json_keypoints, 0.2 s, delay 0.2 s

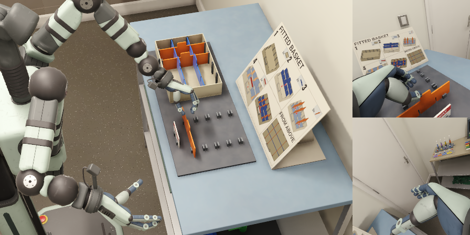R 316 -453 365, 92 30 -26, 20 -92 -34, 81, tips 13 -10 103, 18 89 104, 3 90 105, -11 90 102. L 545 2 118, 3 -58 -81, -98 12 -12, 19, tips 12 -24 104, 17 -56 106, 4 -55 105, -10 -55 102. Base. Camera 226 -1112 1432, 16 63 -76, 96 -27 -2
{"right": {"points": [205.4, -489.0, 396.3, 305.4, -407.0, 381.7, 325.7, -499.6, 348.0], "thumb": [12.5, -10.3, 103.3], "index": [17.8, 89.0, 104.3], "middle": [3.3, 89.6, 105.3], "ring": [-10.6, 89.9, 102.2]}, "left": {"points": [541.6, 72.3, 215.4, 525.6, 4.5, 115.7, 564.3, -0.3, 120.5], "thumb": [12.4, -23.6, 104.5], "index": [17.2, -55.8, 105.7], "middle": [3.7, -55.2, 105.2], "ring": [-10.4, -55.4, 102.1]}, "base": [0.0, 0.0, 0.000]}

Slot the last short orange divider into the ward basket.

{"right": {"points": [205.4, -489.9, 396.1, 305.3, -407.9, 381.5, 325.7, -500.5, 347.7]}, "left": {"points": [539.0, 56.9, 204.8, 521.8, -10.5, 105.0, 560.5, -15.9, 109.8], "thumb": [12.3, -23.4, 104.5], "index": [17.1, -56.0, 105.7], "middle": [3.7, -55.2, 105.3], "ring": [-10.4, -55.8, 101.9]}, "base": [0.0, 0.1, 0.000]}
